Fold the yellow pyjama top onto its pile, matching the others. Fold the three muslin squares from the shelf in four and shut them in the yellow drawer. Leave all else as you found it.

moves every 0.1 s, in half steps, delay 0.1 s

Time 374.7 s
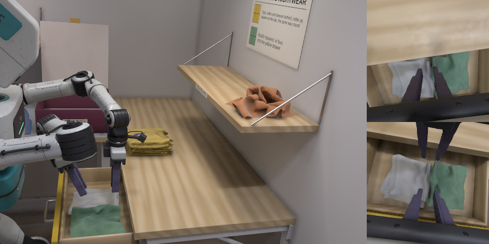C521 R429677518535593510529499404028e443597448 L453676528500600500526500403028e410599591

R503476488492484506500 L482456555503502486500
R503480486492484506500 L478456562503500488500
R503484486492484506500 L477458566505500489500
R503488486492484506500 L477460566505500489500e456466559
R501490488492484506500 L477462566505500489500e453468556
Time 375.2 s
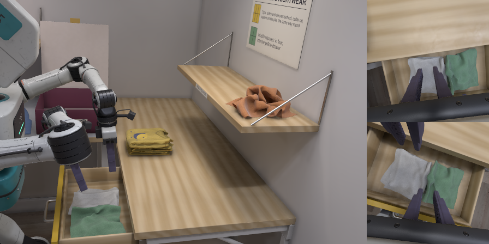C521 R429672515527596508544495410028e441596441 L448664544513599503525500403028e400589608

R501494488492478506500 L477462564505500489500
R499496487492472506500 L476462562504500491500
R497498489492470506500e496502483 L476462560502500490500
R494498490492468506500e496500484 L476462562502500490500
R494496490492468508500 L475462564504500491500
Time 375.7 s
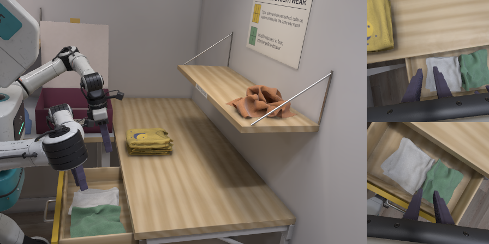C521 R429670511520598507565492424028e440597436 L441654561524597506525500403028e385585624

R493496488492470508500 L475464564504500491503
R491498487492470506500 L475466564502498490500
R490500489492468506500 L473466565502498490500e435502543
R490500489492468508500 L472466567504500491500e432506540
R490500489494472507500 L474468561504500493500e437512535
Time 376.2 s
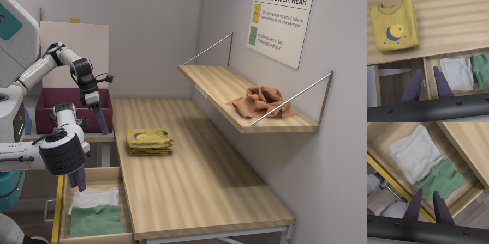C521 R427670508511599504585493448028e440599433 L434644579533594508525500403031e367586636

R494500492497482505500 L484482539
L495494513
L502500500502500500500
hold
R500502502500500500540
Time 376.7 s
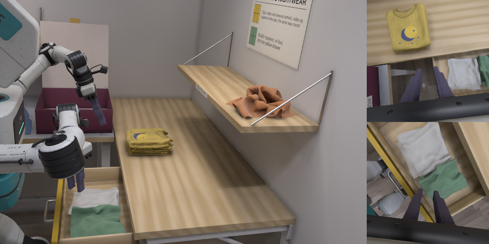C521 R426670507508600503590494458028e440600432 L431641586536593510525500403031e362587639

R500506502500500500540
R500510500500500500540
R500510500500500500540
R500506500500500498540
R500502500500500498540
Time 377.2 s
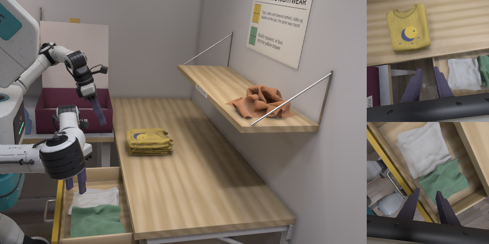C521 R426671507507600503590494458054e440601433 L431641586536593510525501403031e362587639

R500500500500500500540
R500500500500502500540
R500500500500502500529
hold
hold
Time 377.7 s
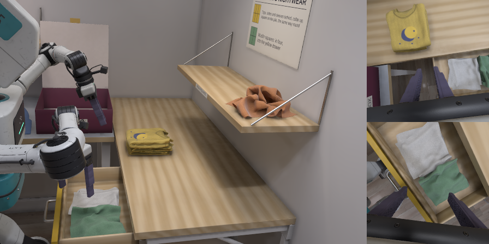C521 R426672507508600503590494457108e440601433 L431641586536593510525501403031e362587639

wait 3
R501502496
R502502490
R503504486
R504504485
R503504482
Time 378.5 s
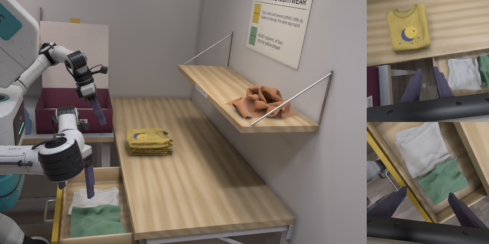C521 R426672505508600503590494457110e439602430 L431641586536593510525501403031e362587639

R505504481
R504504483
R503502486
R502502490
hold
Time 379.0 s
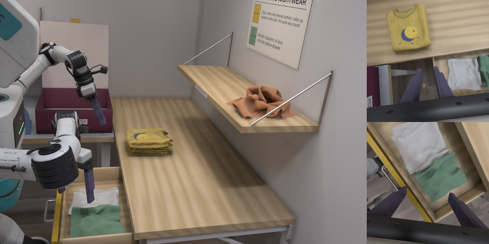C521 R427673501508600503590494457110e438603425 L431641586536593510525501403031e362587639

hold
hold
R522510495497494503500
R541520492497490505496
R544526489498490508500
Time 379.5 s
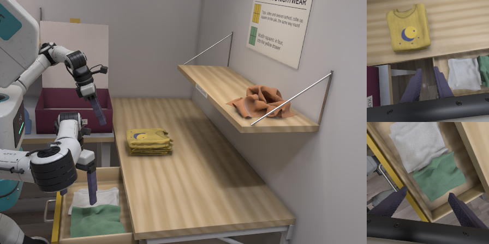C521 R432675499506600502592495461110e438605424 L431641586536593510525501403031e362587639

R542526490498490508494
R537528491497490505500
R533530492497490505500
R529532493497490503500
R525534492500492500500
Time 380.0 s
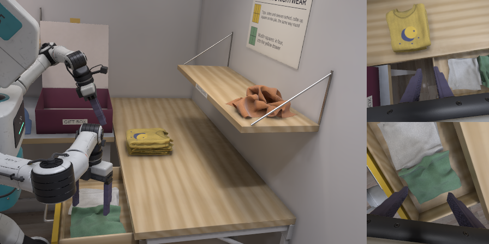C521 R441683497499600499595501470104e438611423 L431641586536593510525501403031e362587639

R523538491500492498500
R520540493500492498500e499510496
R516538496500492500500e500508498
R509534496500494500500e501512502
R505532497e502518500
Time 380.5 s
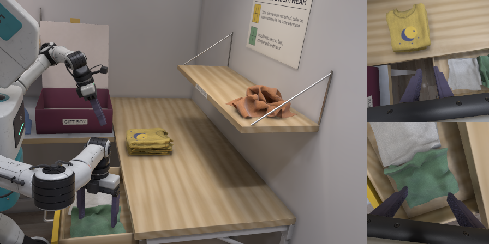C521 R446694495499600499597500477104e438615422 L431641586536593510525501403031e362588639

R502526500e502516500
R500524500e501510502
R500522500
R500518500 L500500500
R500516500
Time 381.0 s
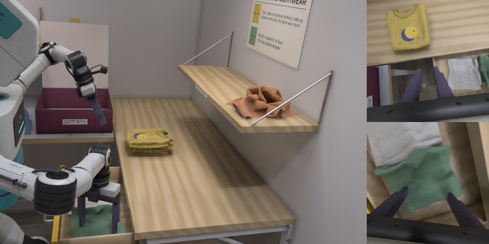C521 R446700495500600499597500477104e439618422 L431641586536593510525501403031e362587639

R500510500
hold
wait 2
R500504500
R500510500
R500512500
